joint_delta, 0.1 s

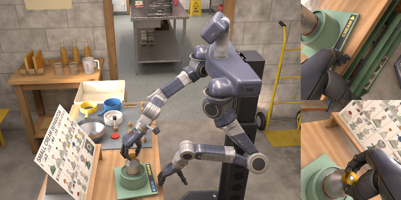R joints -21 61 -59 72 22 -83 52, 459 217 171, 0 1 -100, 91 42 0, 23, tips 12 28 124, 24 63 125, 7 68 125, -10 42 56, -22 42 51. L joints -40 -39 47 126 37 -75 -20, 263 257 38, -23 6 -97, -89 39 23, 96, tips 15 12 123, 21 -106 124, 4 -106 125, -13 -107 122, -28 -104 102. Torso joints 619. Base. Camera 380 1322 1093, -1 -87 -49, -100 2 -2

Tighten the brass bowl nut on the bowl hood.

R501501501498498496501485t509536484i497486495m499481492r500500500l501499500 L499501499500499499501500 B500500500
